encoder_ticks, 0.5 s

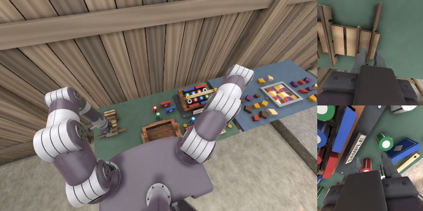R joints 54 56 19 82 0 22 -8, 312 -541 100, 0 0 -100, -72 -69 0, 57. L joints 9 45 41 87 0 7 -98, 393 238 65, -1 0 -100, -100 0 1, 27. Torso joints 883. Base. Camera 8 -23 904, 50 -16 -85, -31 -95 0
2667,2689,2263,2984,2047,2301,1958,57,2145,2559,2519,3040,2046,2129,930,27,883,0,0,2048

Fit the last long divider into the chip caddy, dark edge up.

2667,2689,2263,2984,2046,2301,1959,57,2146,2611,2524,3002,2063,2106,912,27,883,0,0,2048
